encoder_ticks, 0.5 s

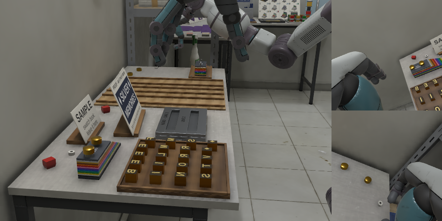R joints 56 39 7 87 32 -83 6, 787 -604 102, 2 1 -100, 97 -25 1, 21, tips 24 28 134, 26 84 135, 8 54 93. L joints 61 95 -24 127 72 -70 50, 580 468 291, 0 0 -100, -98 -20 0, 119, tips 22 14 152, 30 -130 154, 6 -130 154. Torso joints 441. Base. Camera 545 1114 415, 14 -93 -34, -99 -15 0
2683,2497,2130,3041,2411,1099,2114,21,24,28,134,26,84,135,8,54,93,2739,3130,1780,3492,2870,1246,2615,119,22,14,152,30,-130,154,6,-130,154,441,0,0,2048

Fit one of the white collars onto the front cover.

2757,2474,2086,2899,2345,1174,2126,17,24,31,133,26,82,135,8,54,92,2739,3131,1780,3493,2871,1247,2616,119,22,14,152,30,-130,154,6,-130,154,441,0,0,2048
